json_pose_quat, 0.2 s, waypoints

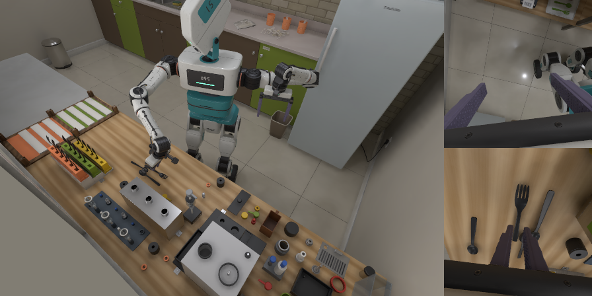R 537 -169 58, -13 -38 -92, 95 -31 0, 20. L 199 380 264, 0 0 -100, 0 -100 0, 128. Base. Camera 1148 314 1016, -65 -13 -75, -24 97 4
{"right": {"position": [0.537, -0.169, 0.058], "rotation": [0.119, 0.792, 0.575, -0.166], "gripper": 0.020}, "left": {"position": [0.199, 0.380, 0.264], "rotation": [0.000, -1.000, -0.001, 0.000], "gripper": 0.128}, "base": [0.000, 0.000, 0.000]}

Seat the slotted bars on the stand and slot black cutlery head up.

{"right": {"position": [0.537, -0.167, 0.048], "rotation": [0.126, 0.789, 0.577, -0.168]}}
